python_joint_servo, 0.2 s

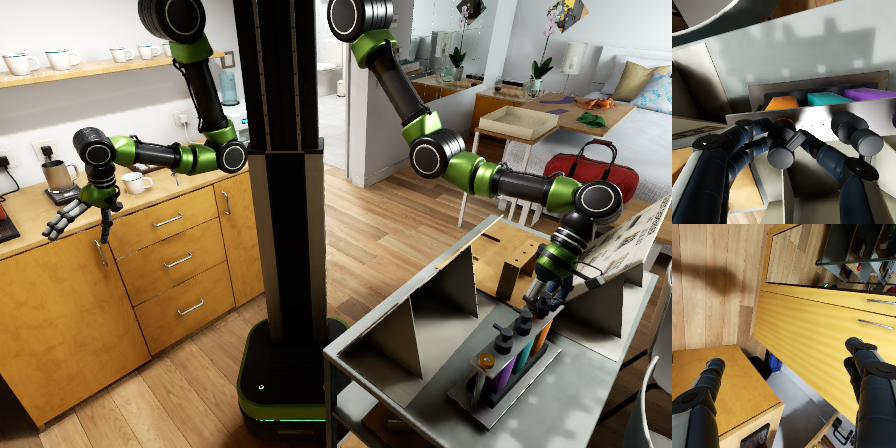R joints 47 -18 132 -12 -112 -21, 301 -481 198, 45 -45 -77, 74 -29 61, 126, tips 0 -75 146, 12 74 147, -12 74 147. L joints 46 36 60 39 -106 78, 525 591 161, 0 1 -100, 46 -89 -1, 26, tips 0 22 145, 12 -21 146, -12 -21 146. Torso joints 813. Base. Camera 1130 156 744, -85 1 -53, 1 100 0
right.servo_j([0.816, -0.310, 2.305, -0.216, -1.958, -0.364])
right.gripper.move(0.126)
right.move_thumb(0.000, -0.075, 0.146)
right.move_index(0.012, 0.074, 0.147)
right.move_middle(-0.012, 0.074, 0.147)
left.servo_j([0.807, 0.624, 1.040, 0.672, -1.845, 1.367])
left.gripper.move(0.026)
left.move_thumb(0.000, 0.022, 0.145)
left.move_index(0.012, -0.021, 0.146)
left.move_middle(-0.012, -0.021, 0.146)
torso.move(0.813)
base.move(0.000, 0.000, 0.000)

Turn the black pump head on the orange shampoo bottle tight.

left.servo_j([0.800, 0.676, 0.952, 0.644, -1.943, 1.197])
left.gripper.move(0.031)
left.move_thumb(0.000, 0.025, 0.145)
left.move_index(0.012, -0.025, 0.146)
left.move_middle(-0.012, -0.024, 0.146)
